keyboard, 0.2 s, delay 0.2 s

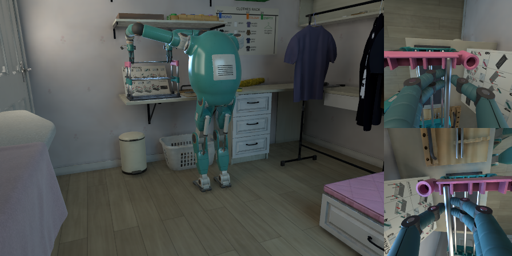R -205 9 2472, -6 99 14, 33 15 -93, 7, tips 0 -12 145, 12 11 146, -12 12 147. L -511 11 2357, -5 99 13, -33 -14 93, 7, tips 0 12 145, 12 -12 146, -12 -11 146. Base. Camera 1067, -1 24 97, 100 2 0

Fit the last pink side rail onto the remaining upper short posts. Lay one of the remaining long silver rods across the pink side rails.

R> d1 r15 s3 z11 thumb 0 -4 0 index 0 4 0 middle 0 4 0 L> d1 r14 s5 z10 thumb 0 4 0 index 0 -4 0 middle 0 -4 0
